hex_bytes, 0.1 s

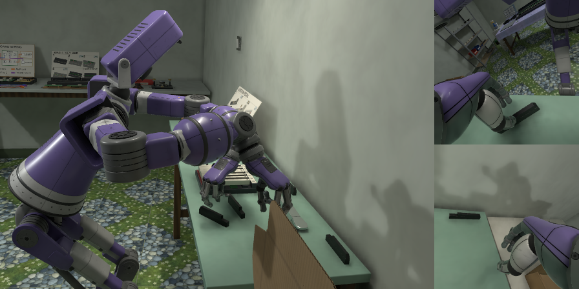R 158 442 827, 0 100 -1, 82 0 -57, 27, tips 15 26 125, 24 68 126, 6 68 125, -10 40 66. L 13 527 1033, 0 100 0, 68 0 73, 26, tips 15 -27 124, 23 -67 125, 7 -67 125, -10 -40 66. Base. Camera 1415, 1 32 95, 100 -5 0

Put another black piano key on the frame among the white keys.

800800800800800800B788008008008008008008008008008008008007F3800842800800800BB5800800800800800800800800800800800800800800800
